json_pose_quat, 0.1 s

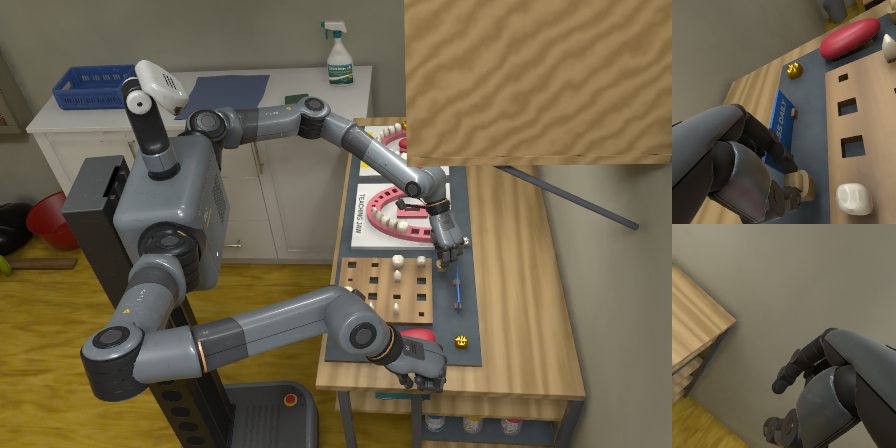R 540 -429 330, 0 -1 -100, 100 -1 0, 13, tips 17 26 123, 25 66 125, 6 44 75, -13 40 67. L 661 101 60, 1 0 -100, -38 92 -1, 3, tips 15 -33 123, 25 -60 125, 6 -44 70, -13 -40 62. Camera 473 -1008 1270, -6 73 -69, 100 -1 -9
{"right": {"position": [0.540, -0.429, 0.330], "rotation": [0.001, 0.709, 0.705, -0.004], "gripper": 0.013, "thumb": [0.017, 0.026, 0.123], "index": [0.025, 0.066, 0.125], "middle": [0.006, 0.044, 0.075], "ring": [-0.013, 0.040, 0.067]}, "left": {"position": [0.661, 0.101, 0.060], "rotation": [0.004, -0.196, 0.981, -0.003], "gripper": 0.003, "thumb": [0.015, -0.033, 0.123], "index": [0.025, -0.060, 0.125], "middle": [0.006, -0.044, 0.070], "ring": [-0.013, -0.040, 0.062]}}

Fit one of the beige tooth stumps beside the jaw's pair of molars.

{"right": {"rotation": [0.001, 0.709, 0.705, -0.005], "thumb": [0.017, 0.025, 0.123], "index": [0.025, 0.067, 0.125], "middle": [0.006, 0.043, 0.074]}, "left": {"position": [0.660, 0.110, 0.098], "rotation": [0.005, -0.196, 0.981, -0.003], "gripper": 0.000, "thumb": [0.018, -0.044, 0.120], "index": [0.024, -0.049, 0.121], "middle": [0.006, -0.044, 0.067], "ring": [-0.013, -0.040, 0.059]}}
